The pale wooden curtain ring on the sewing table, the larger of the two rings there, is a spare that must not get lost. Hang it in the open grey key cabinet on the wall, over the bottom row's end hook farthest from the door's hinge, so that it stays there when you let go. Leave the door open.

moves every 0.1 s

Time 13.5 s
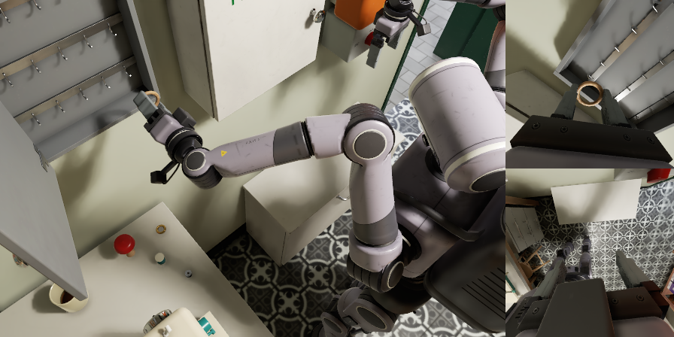C558 R590693466500600499569500573094e661650466 L446654392441507581456414475044e548634353

L488502518500501500500
L481504527
L477504532500501500500
L479503529
L483502523
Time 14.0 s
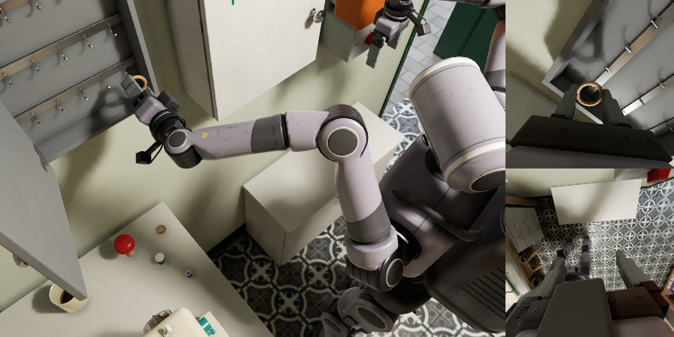C558 R590693466500600499569500573094e661650466 L438656405443507582455414477044e539640358

L486501518
L489501514e491513511
L492504509
L496507505
L497507501
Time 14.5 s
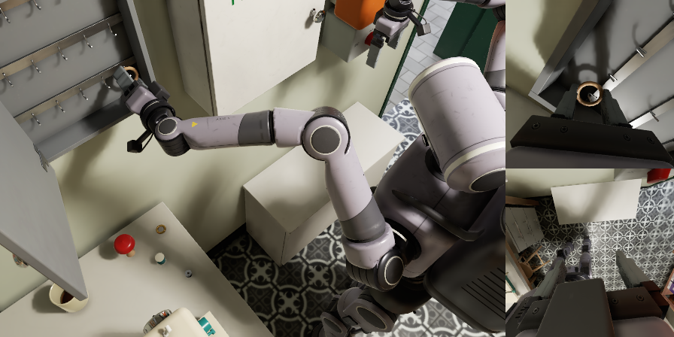C558 R590693466500600499569500573094e661650466 L431658413443507582455414476044e534645362

L499507499
L500505499
L500503500
hold
hold
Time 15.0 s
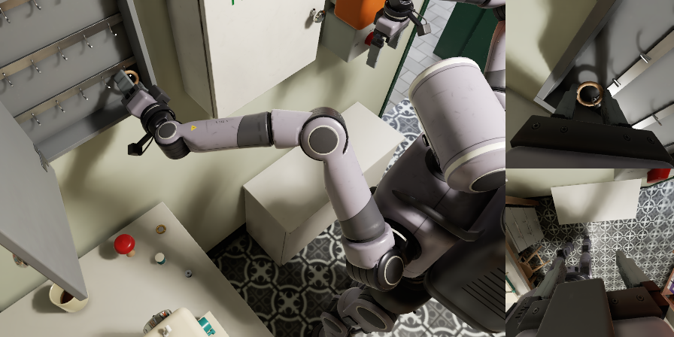C558 R590693466500600499569500573094e661650466 L431660413443507582455414476044e533646363

hold
L500500500500500500514
hold
hold
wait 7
L502499496
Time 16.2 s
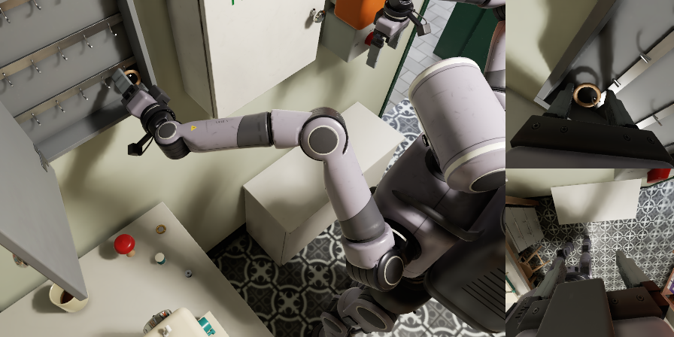C558 R590693466500600499569500573094e661650466 L431660413443507582455414476058e533646363

L506499491
L511498485
L515498480
L518497475
L522496470
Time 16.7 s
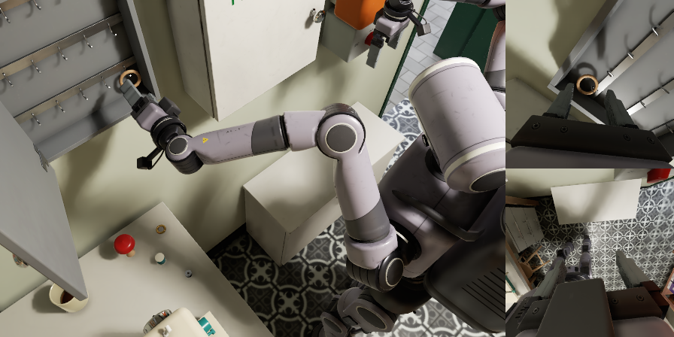C558 R590693466500600499569500573094e661650466 L437659404443507582456414476058e539641361

L524496468500500500536
L523497469
L518498475e513489489
L512499482
L507500490
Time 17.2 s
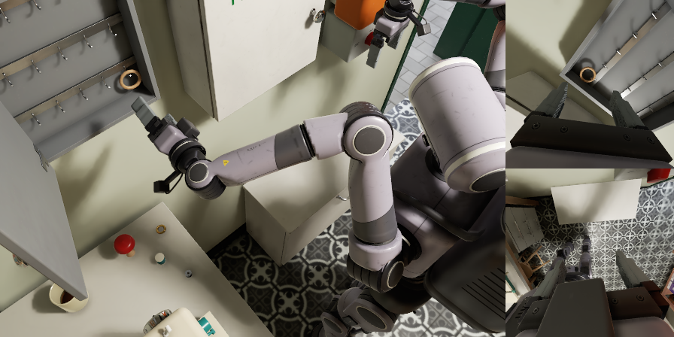C558 R590693466500600499569500573094e661650466 L448657388442507581456414476093e548635356

L503500496
hold
hold
hold
hold
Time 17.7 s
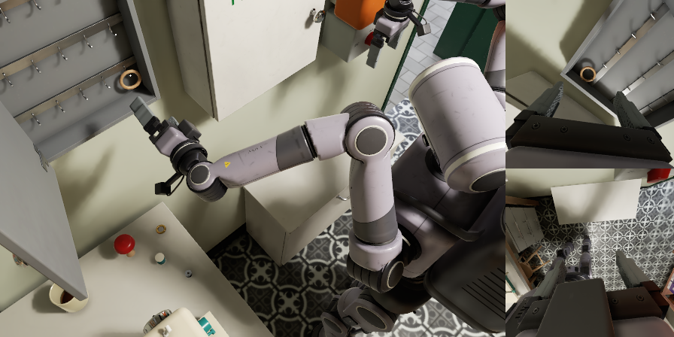C558 R590693466500600499569500573094e661650466 L449657387442507582456413476094e549635356

hold
hold
hold
hold
hold
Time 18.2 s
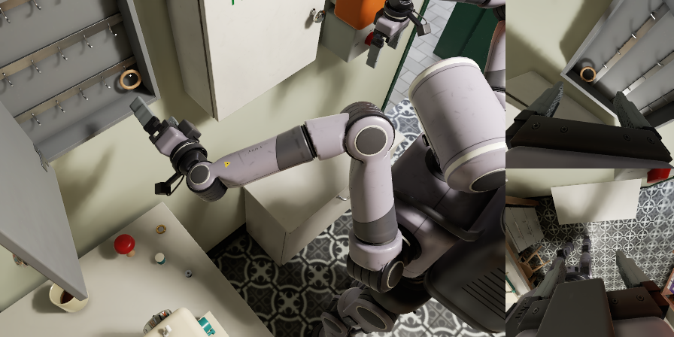C558 R590693466500600499569500573094e661650466 L449657387442507582456413476094e549635356

hold
hold
hold
hold
hold
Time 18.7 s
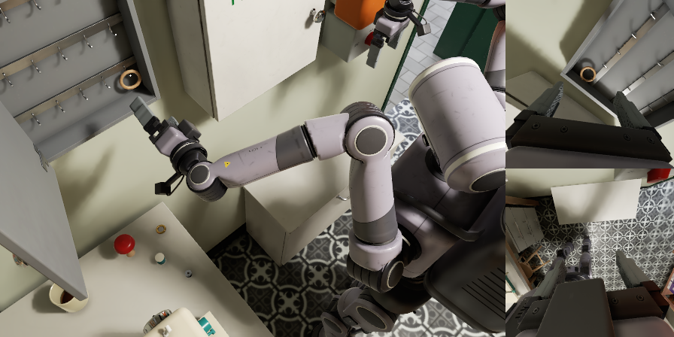C558 R590693466500600499569500573094e661650466 L449657387442507582456413476094e549635356

done
